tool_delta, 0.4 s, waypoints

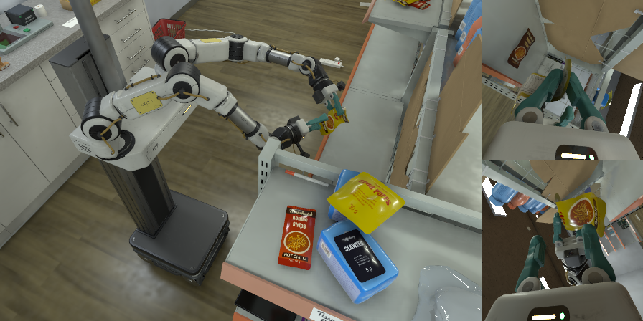R 229 758 777, 89 0 45, -17 93 33, 50. L 298 755 817, 42 37 -83, 17 -93 -33, 1. Camera 961, -3 77 64, 100 4 0

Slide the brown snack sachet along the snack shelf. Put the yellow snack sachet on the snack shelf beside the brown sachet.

R500500500500500500500 L500500500500500500499
